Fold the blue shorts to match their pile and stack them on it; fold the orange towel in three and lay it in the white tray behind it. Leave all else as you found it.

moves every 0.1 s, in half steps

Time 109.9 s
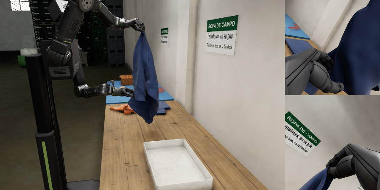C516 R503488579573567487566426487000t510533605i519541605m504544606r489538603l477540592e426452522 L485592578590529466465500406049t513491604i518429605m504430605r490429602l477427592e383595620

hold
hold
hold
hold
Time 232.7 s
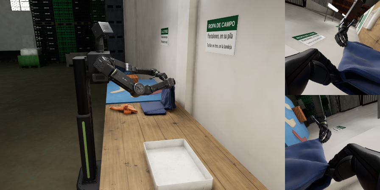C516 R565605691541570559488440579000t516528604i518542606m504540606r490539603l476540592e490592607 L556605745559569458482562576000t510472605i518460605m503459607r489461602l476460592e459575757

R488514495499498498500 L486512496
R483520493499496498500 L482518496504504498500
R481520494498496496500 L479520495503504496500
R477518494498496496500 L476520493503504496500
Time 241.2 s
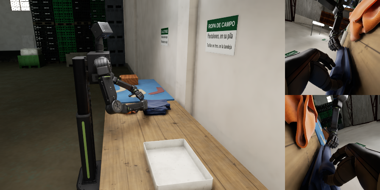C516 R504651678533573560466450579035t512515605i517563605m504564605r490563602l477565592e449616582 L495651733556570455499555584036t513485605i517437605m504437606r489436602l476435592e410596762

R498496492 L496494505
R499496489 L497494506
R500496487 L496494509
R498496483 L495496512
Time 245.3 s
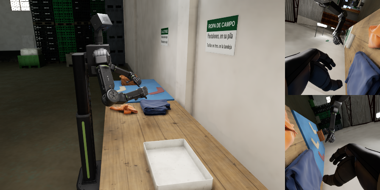C516 R505617657533573560466450579035t512515605i517563605m504564605r490563602l477565592e448593561 L489617753556569455499555584036t513485605i517437605m504436606r489436602l476435592e404566773

hold
R496490497
hold
hold
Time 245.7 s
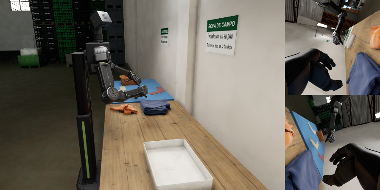C516 R504615657533573560466449579035t512515605i517563605m504564605r490563602l477565592e448589561 L489615753556569455499555584036t513485605i517437605m504436606r489436602l476435592e405563772

R499498498
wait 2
B496500500
B485500500
B470500500
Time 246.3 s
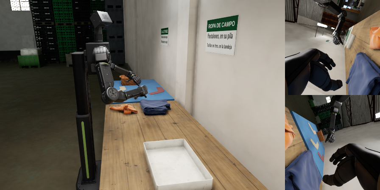C516 R503616657533573560467449579035t512515605i517563605m504564605r490563602l477565592e445589561 L487616752556570455499555583036t513485605i517437605m504436606r489436602l476435592e402563772

B457500500
B447500500
B441500501
B440500501
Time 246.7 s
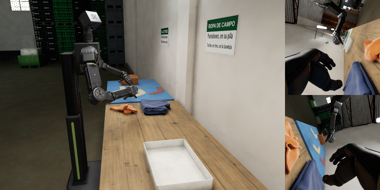C516 R480615653533572560466450579035t512515605i517563605m504564605r490563602l477565592e424589557 L464615749556569455499555584036t513485605i517437605m504436606r489436602l476435592e380563768

B443500500
B450500500
B461500500
B475500500
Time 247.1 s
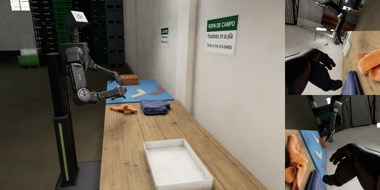C516 R459615650533572560466450579035t512515605i517563605m504564605r490563602l477565592e403589554 L443615745556569455499555584036t513485605i517437605m504436606r489436602l476435592e360563764

B489501500
B496508504
B496520510
R500500504500500500500 B493534516
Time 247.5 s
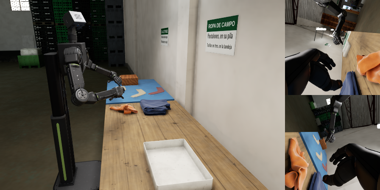C516 R457616653532572561465449579035t512515605i517563605m504564605r490563602l477565592e400589557 L439615748556570456498554584036t513485605i517437605m504436606r489436602l476435592e354563767

B490544520
B487549523
B487548523
B489543520
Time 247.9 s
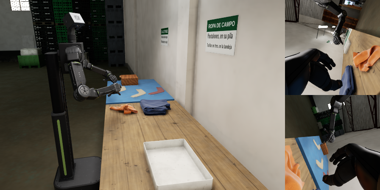C516 R445615680529572563460450577035t512515605i517563605m504564605r490563602l477565592e397589579 L422615774560569459493555583036t513485605i517437605m504436606r489436602l476435592e337563786

B493532514
B496518508
hold
hold
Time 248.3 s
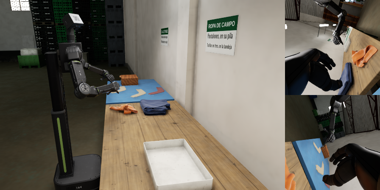C516 R441615691527573563458450575035t512515605i517563605m504564605r490563602l477565592e395589588 L415615784561569461490555583036t513485605i517437605m504436606r489436602l476435592e329563794

hold
hold
hold
hold
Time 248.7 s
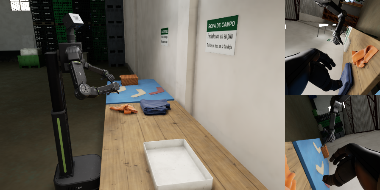C516 R441615690527572564458449575035t512515605i517563605m504564605r490563602l477565592e395589588 L415615783560569461490555583036t513485605i517437605m504436606r489436602l476435592e330563793

hold
hold
hold
R499498498498502501500t500495500i500505500m500505500r500506500l501504500 L507498496500496504500t500505500i500495500m500495500r500495500l500494500
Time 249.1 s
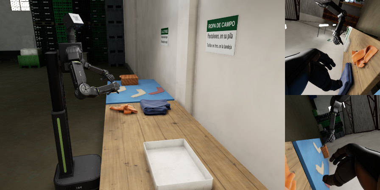C516 R442615690527572564458449575035t512515605i517563605m504564605r490563602l477565592e395589588 L415615783560569461490555583036t513485605i517437605m504436606r489436602l476435592e330563793

R500498500497506504500 L516498496502490508500
R501498502496508505500l500504500 L522498495501488511500i500495500r500495500
R503498501496508505500l500503500 L526498493502486512500
R503500501496508505500 L525498491501484515500e501504497
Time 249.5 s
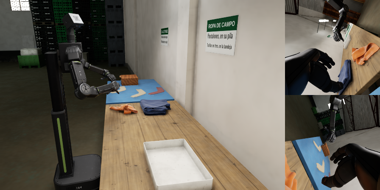C516 R442615690527574561462450578045t512511605i517568605m503568605r490569602l477570592e396589588 L419615783559573465482554582045t512489605i518432605m504432606r489431602l476429592e330563794

R504500503496510505500 L527498490501482515500e498506496
R502500504496510505500 L526498489501482515500
R502498504494510506500 L526498489502482517500
R505498504494510506500 L526498486502482517500
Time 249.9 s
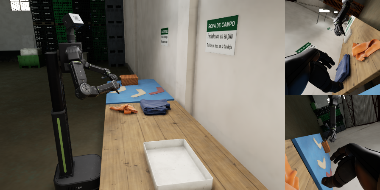C516 R443615691528577557468452581045t512510605i517568605m503568605r490569602l477571592e396589588 L424615782554579471469551580046t512490605i518431605m504432606r489431602l476429592e330563794

R506500503494512506500 L526500484502480517500
R506500506494512506500 L525500482502480517500
R505500504492512506500 L522500482503478519500
R506500506492512506500 L520500478503478519500
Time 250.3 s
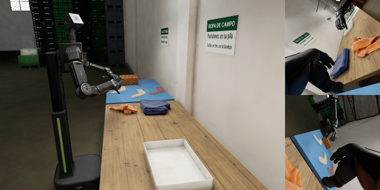C516 R444616692529580552475454585045t512510605i517568605m503568605r490569602l477571592e397589589 L428616779548585478454545576046t512490605i518431605m504432606r489431602l476429592e331561795

R506502506492512506500 L521500475503478519500
R508504507492512506500 L520502474504478520500
R508504507492512506500 L519504472502478521500
R508504507492514506500 L516504471502478521500
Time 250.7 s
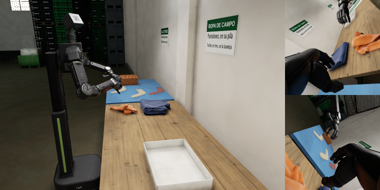C516 R445617693529584546483457589045t512510605i517568605m503569605r490569602l477571592e398590591 L431617775539591486439537570046t512490605i518431605m504432606r489431602l476429592e334557797

R508504507493514508500 L515504469502476521500
R509504509493514508500 L514504467502476521500
R511504508492514506500 L512504467502476521500
R512504510492514506500 L512506464502476521500
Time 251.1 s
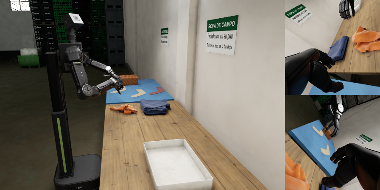C516 R447618695529587539493461592045t512510605i517568605m503569605r490569602l477571592e397592595 L434619771529596492426527561046t512490605i518431605m504432606r489431602l476429592e338553799

R512504510492514506500 L512506464502476521500
R512504510492514506500 L512508462502476521500
R512504510490514507500 L509508461502476521500
R513506511490516507500 L509508461502474521500e528524489
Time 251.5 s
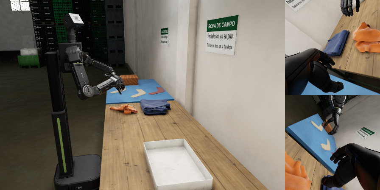C516 R450619697528590532502466594045t512510605i517568605m503569605r490569602l477571592e397594600 L436621765517599496415516550046t512490605i518431605m504432606r489431602l476429592e343554799

R513506511493516508500 L509508461503474523500
R513508511493514508500 L509510461503474523500
R512508510492514506500 L508512460504476520500
R513508511489518508500 L503512455501484511500
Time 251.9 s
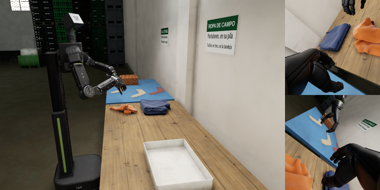C516 R452620699526593526512471595045t512510605i517568605m503569605r490569602l477571592e397596606 L437623758503600499407503537046t512490605i518431605m504432606r489431602l476429592e348560796

R514510513488522511500 L494514451498496501500
R516512517486524512500 L481520442497504495500
R517514518484524513500 L470524435495508491500
R519518519484524513500 L460528426495508491500
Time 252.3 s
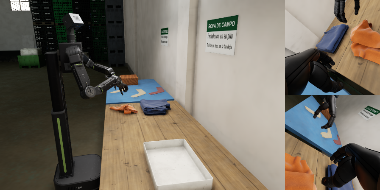C516 R455623701522596515526480594045t512510605i517568605m504569605r490569602l477571592e397598614 L435626749504600498407504536046t512490605i518431605m504432606r489431602l476429592e348565794

R519522519485524515500 L456532422495508491500
R521524518486524512500e522498545 L451536422495508491500
R519526519486524512500e533492537 L450538423495508491500
R518528517486522512500e538486529 L450540427497508490500
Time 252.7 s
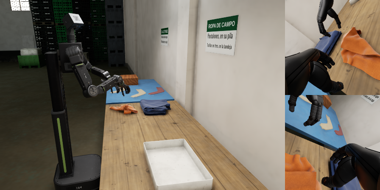C516 R458627705515599504541491591045t512510605i517568605m504569605r490569602l477571592e400598622 L428632736509599495409510540046t512490605i518431605m504432606r489431602l476429592e344571790

R519530515486522512500e540484528 L452540431497508490500
R519530515488522511500e539482527 L456542439496506493500
R516530514488522511500e538482525 L460542446496506493500
R515532510490520510500e537480523 L467542459496506493500
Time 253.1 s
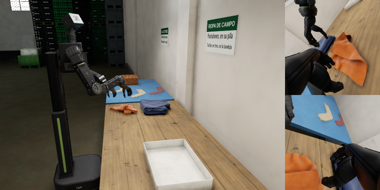C516 R461633707508600494553501585045t512510605i517568605m504569605r490569602l477571592e406595627 L420639726514599493411516544046t512490605i518431605m504432606r489431602l476429592e338578784

R514532506490520510500e535480522 L474542468496508493500
R514532504489518508500e528484526 L484542479496506493500
R511534503485514506500 L489544488
R506538503484510504500 L494546494500502496500
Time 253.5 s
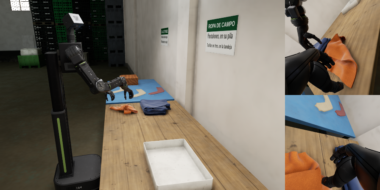C516 R464639708501599486561510578045t512510605i517568605m504569605r490569602l477571592e411592632 L417647721518598490414520546046t512490605i518431605m504432606r489431602l476429592e335581780

R505540502482506500500 L496548497
R504544503482504500500 L499548498
R503542501484502500500 L499546498500500500500
R503528501488500499500 L499532498
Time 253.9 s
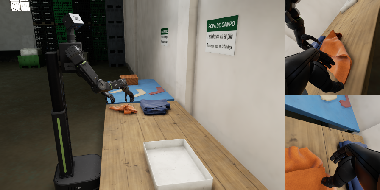C516 R465646709500597476564519575045t512510605i517568605m504569605r490569602l477571592e412591638 L417655721518598490414521547046t512490605i518431605m504432606r489431602l476429592e336585777

L499516498
hold
R498500496
hold
hold
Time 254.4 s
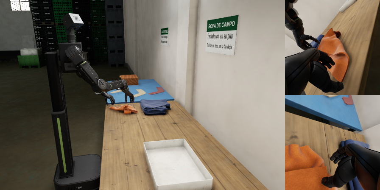C516 R465648709500596473563521574045t512510605i517568605m504569605r490569602l477571592e412591639 L417657721518598490414521547046t512490605i518431605m504432606r489431602l476429592e336585776

R499508498 L499506498
R499516498 L499512498
R497522499 L499518498
R499522498 L497518499
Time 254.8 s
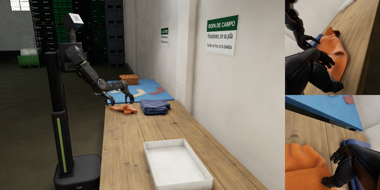C516 R465651709500596473563521574045t512510605i517568605m504569605r490569602l477571592e412591640 L417660721518598490414521547046t512490605i518431605m504432606r489431602l476429592e336586775

R499520498 L496516497
R499514498 L496512497
R497508499 L499508498
hold
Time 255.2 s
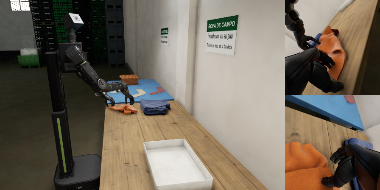C516 R465654709500596473563521574045t512510605i517568605m504569605r490569602l477571592e412591641 L417662721518598490414521547046t513490605i518431605m504432606r489431602l476429592e336587774

hold
hold
R498500496t500502500i500498500m500498500r500498500l500498500 L501502497t500497500i500502500m500502500r500502500
R496500493t500505500i500495500m500495500r500495500l500495500 L504502495t500494500i500505500m500506499r500505500l500503500
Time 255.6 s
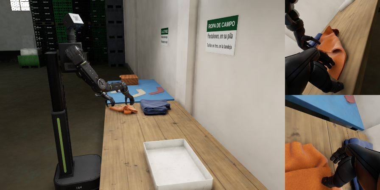C516 R465654709500596473563521574044t512511605i517567605m504568605r490569602l477570592e412591641 L417662721518598490414521547045t513490605i518432605m504432606r489432602l476429592e336587774

R494500492m500495500l500495500 L506502494
R494500492t500505500i500495500m500495500r500495500l500495500 L508502494i500505500m500506500r500505500l500503500
R494500492t500505500i500496500m500495500r500495500l500495500 L506502494t500496500i500505500m500505500r500505500l500503499
R494500492i500496500m500495500r500495500l500495500 L506502494t500496500i500505500m500505500r500505500l500503500
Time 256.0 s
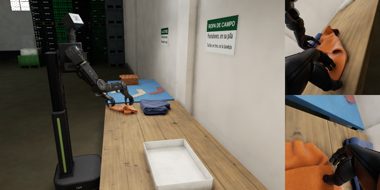C516 R464654708500596473563521574031t512517605i517561605m504561605r490562602l477563592e411591640 L418662721518598490414520547033t513485605i517439605m504440605r489438602l477434592e338587774

R494500492t500504500i500496500m500495500r500495500l500495500 L506504494t500496500i500505500m500505500r500505500l500504500
R495500491t500505500i500496500m500495500r500495500l500495500 L506504494t500495500i500505500m500505500r500505500l500505500
R495500491t500505500i500496500m500495500r500495500l500495500 L506504494t500495500i500505500m500505500r500505500
R495500491t500505500i500496500m500495500r500495500l500495500 L508504494t500494500i500505500m500505500r500505500l500505500
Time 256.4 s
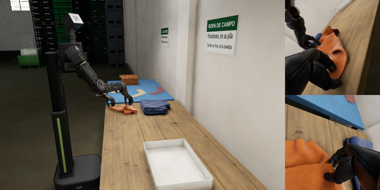C516 R463654706500596473563521574021t512522605i517557605m504555605r490556602l477557592e410592638 L419662720518598490414520547024t512481605i517445605m504446605r489444602l476439592e339588773

R494502492t500505500i500496500m500495500r500495500l500495500 L508506494t500494500i500505500m500505500r500505500l500505500
R494502492t500505500i500496500m500495500r500495500l500495500 L508506494t500494500i500505500m500505500r500505500l500505500
R494500492t500505500i500496500m500495500r500495500l500495500 L506506494t500494500i500505500m500505500r500506500l501505500
R494498492t500506500i500496500m500495500r500495500l500495500 L506504494t500494500i500505500m500505500r500506500l501506500
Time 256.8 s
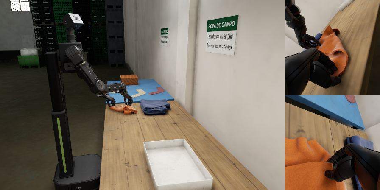C516 R462654705500596473563521574010t512527605i517552605m504549606r490550602l477551592e410593637 L421662719518598490414520547012t512476605i517450605m504452605r489450602l477445592e340588773

R494498492t500506500i500496500m500494500r500495500l500495500 L508504494t500494500i500505500m500505500r500506500l500506500
Rt500506500i500495500m500494500r500495500l500495500 Lt500494500i500506500m500505500r500506500l500505500
R496498493t500506499i500495500m500494499r500495500l500495500 L506502494t500494500i500506500m500506500r500506500l500505500
Rt500507499i500495500m500494499r500495500l500495500 Lt500493499i500506499m500506499r500506500l500506500
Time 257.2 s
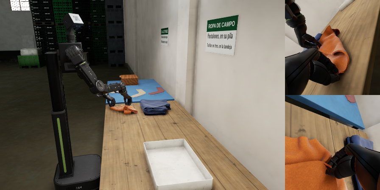C516 R461654704500596473563521574002t512531605i517547606m503545606r490544602l476545592e409593636 L422662719518598490414521547003t513471605i518456606m504457606r489458603l477452592e341589772

Rt500508499i500494500m500493499r500495500l500495500 Lt500492499i500506498m500506499r500505500l500506500
Rt500503499i500494499r500495500l501495500 Lt500493499i500504499m500504499l500506500
Ri500492498m500497498 Lt501483494i499508497m500505497l500506500
Rt501513496i500494498m500495497 L499504498t503471487i498515493m501509495
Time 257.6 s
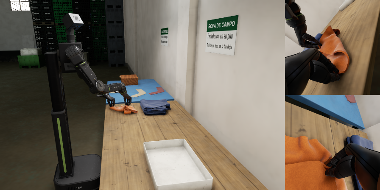C516 R461654704500596473563521574001t512529606i518543606m503543607r490539602l477540592e409593635 L422662719518598490414521547000t512470606i518457606m503458606r489462603l476459592e341589772

Rt503526491i499489496m501492496 Lt505463480i497520490m501512493
Rt504537483i498484492m501489494 Lm501511494
Rt505539480i498481491m502487493
hold
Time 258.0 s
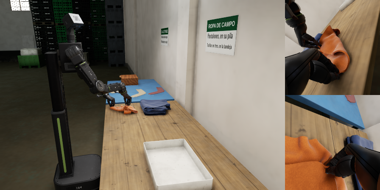C516 R461654704500596473563521574000t513533606i518544606m505545608r490539602l477539592e409593635 L422662719518598490414521547000t513469605i519458606m505459606r489462603l476461592e341589772

hold
hold
hold
Ri499479490
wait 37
R498490496503502501500 L499492498
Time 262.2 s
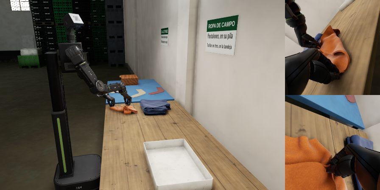C516 R461654704500596473563521574000t513536605i517545606m502543607r490539602l477539592e409593635 L422662719518598490414521547000t513469605i519457606m506459606r489462603l476461592e341589772

R497480495504504500500 L499480498498498501500
R498470492507504501500 L502468499496496502500
R498464492509504500500 L502462499495496503500t504465481
R497462490512504501500 L503458501495496503500
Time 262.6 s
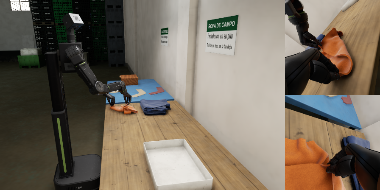C516 R461649704499597477565518574000t513536605i517545606m502543607r490539602l477539592e409594633 L423657719517598488413521545000t513469605i519457606m506459606r489462603l476461592e340588774

R496460488512506501500 L504456503495496503500
R497458486512506501500e508498464 L505452504495494503500
R495456482513508502500e515492456 L505450504495492503500
R496454480515508503500e511492453 L507450505492490502500
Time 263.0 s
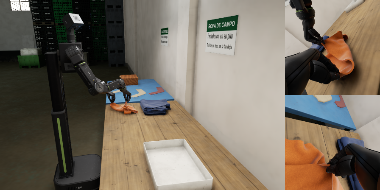C516 R461642702498599484568513572000t513536605i517545606m502543607r490539602l477539592e409594627 L424649720516598486411521541000t513469605i519457606m506459606r489462603l476461592e340585777

R495454478518510504500e502496456 L507450505490488503500
R495456473519510506500 L508452507490488503500
R494458472519510506500 L511452508490486503500
R493458470518510504500 L511452508490486503500
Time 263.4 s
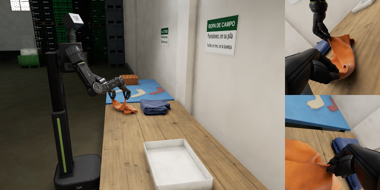C516 R460635698494600496572507569000t513536605i518545606m502543607r490539602l477539592e409594619 L425641721516597481408521533000t513469605i519457606m506459606r489462603l476461592e339583779

R495460469518510504500 L512454510490488503500
R494464467518510504500 L512458510490488503500
R494466467516510505500 L512460510492490502500
R493470470514508504500 L511464508492490502500
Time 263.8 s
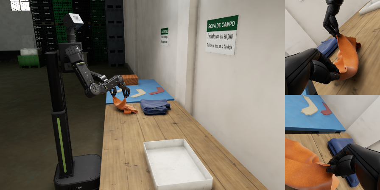C516 R459628693492599506576502565000t513536605i518545606m502543607r490539602l477539592e406594612 L428634723515596477406521525000t513469605i519457606m506459606r489462603l476461592e339581781

R494474472511506503500 L509468509495492503500
R495482482508504502500 L506480506496494502500
R497490490
hold
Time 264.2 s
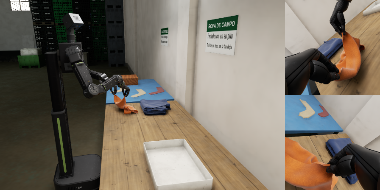C516 R458626690491599511577500564000t513536605i518545606m502543607r490539602l477539592e405594608 L429631724515596475405521522000t513469605i519457606m506459606r489462603l476461592e339580782

hold
hold
hold
hold
hold
L499500498
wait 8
R499488494504502500500 L501486502497498499500
R499478489507504501500 L505474504496496500500
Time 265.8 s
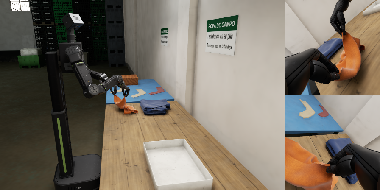C516 R458625690491599511577500563000t513536605i518545606m502543607r490539602l477539592e404594608 L429630724515596475405521521000t513469605i519457606m506459606r489462603l476461592e339580782

R498468483512504501500 L508464507491494500500
R499462480513504500500 L510458506491494500500
R499458480513504500500 L511454508488494499500
R498456479514506501500 L512450510488494499500
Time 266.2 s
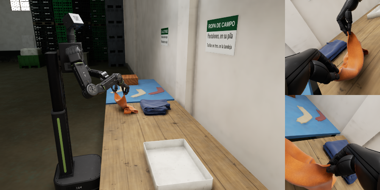C516 R459619688491598519579495561000t513536605i518545606m502543607r490539602l477539592e403593604 L431624725516594471404522517000t513469605i519457606m506458606r489462603l476461592e340578784

R498454479516506500500 L512446510488492499500
R498452476517506502500 L512444510488492499500e508478519
R498450476519506501500 L512442510488492499500
R498448474519506501500 L513442511486492499500
